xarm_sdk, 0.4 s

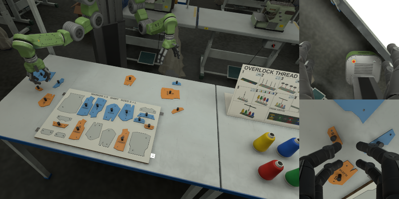R 256 -589 77, -9 -2 -100, -8 100 -1, 24, tips 18 -20 147, 18 20 146, -18 20 146, -18 -20 146. L 467 195 85, 18 0 -98, 0 -100 0, 126, tips 18 74 147, 18 -74 147, -18 -74 147, -18 74 147. Base. Camera 1242 -521 826, -53 40 -75, 54 84 6
right.set_servo_cartesian([255.6, -589.1, 76.6, -179.5, -5.2, -175.5])
right.set_gripper_position(163)
right.move_thumb(18.4, -20.0, 146.5)
right.move_index(18.4, 20.2, 146.2)
right.move_middle(-18.4, 20.1, 146.4)
right.move_ring(-18.4, -19.9, 146.2)
left.set_servo_cartesian([466.8, 194.5, 85.2, 179.8, -10.1, -0.1])
left.set_gripper_position(850)
left.move_thumb(18.4, 74.0, 146.6)
left.move_index(18.4, -74.1, 146.5)
left.move_middle(-18.4, -74.1, 146.5)
left.move_ring(-18.4, 74.1, 146.5)
base.move(0.0, 0.0, 0.0)

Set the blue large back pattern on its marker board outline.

right.set_servo_cartesian([134.9, -587.5, 73.2, -179.8, -13.7, -174.1])
right.set_gripper_position(165)
right.move_thumb(18.4, -19.9, 146.5)
right.move_index(18.4, 20.1, 146.2)
right.move_middle(-18.4, 19.4, 146.3)
right.move_ring(-18.4, -20.1, 146.1)
left.set_servo_cartesian([467.0, 194.4, 85.1, 179.9, -10.2, -0.2])
